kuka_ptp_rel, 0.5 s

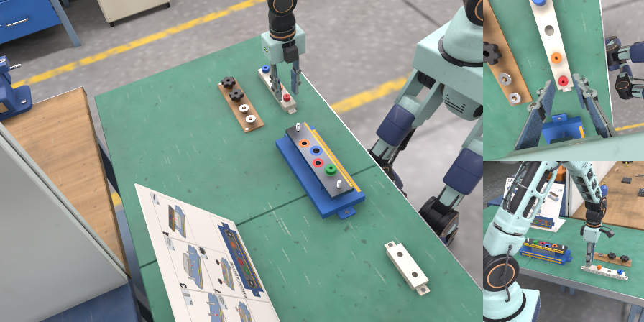R joints 48 30 13 110 -9 42 -105, 399 -277 60, 0 0 -100, -97 24 0, 38. Torso joints 328. Camera 927 397 841, -28 -56 -78, -79 59 -13

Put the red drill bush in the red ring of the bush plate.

PTP_REL {A1 -0.17, A2 1.29, A3 -0.28, A4 0.21, A5 -0.42, A6 -1.42, A7 0.27}
GRIP(0.2)
